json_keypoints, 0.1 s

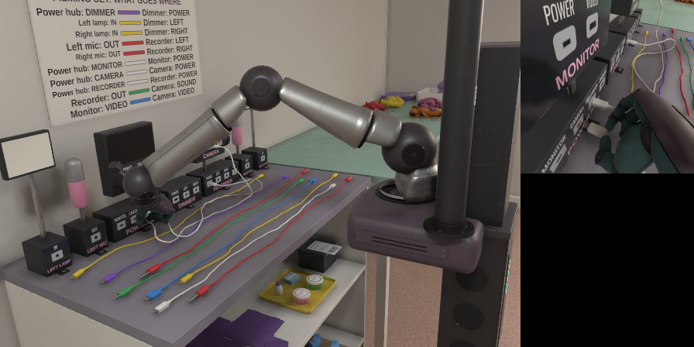R 701 209 34, 51 2 -86, 4 -100 1, 2, tips 18 34 107, 18 57 108, 7 45 62, -10 43 56, -22 42 51. Base. Camera -195 988 519, 53 -80 -30, -84 -54 -5
{"arm": {"points": [640.7, 206.9, 137.5, 701.0, 219.9, 34.0, 701.9, 197.7, 34.2], "thumb": [18.2, 33.6, 106.5], "index": [18.4, 56.8, 108.4], "middle": [6.7, 44.9, 62.0], "ring": [-10.1, 43.4, 55.8], "little": [-21.7, 41.6, 50.9]}, "base": [0.0, 0.0, 0.000]}

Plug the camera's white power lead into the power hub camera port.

{"arm": {"points": [644.1, 205.7, 137.2, 705.6, 219.2, 34.5, 707.7, 199.3, 35.1], "thumb": [18.3, 39.7, 102.6], "index": [19.3, 49.8, 104.3], "middle": [6.7, 44.9, 61.9], "ring": [-10.2, 43.7, 55.6], "little": [-21.2, 41.3, 51.2]}, "base": [0.1, 0.0, 0.000]}
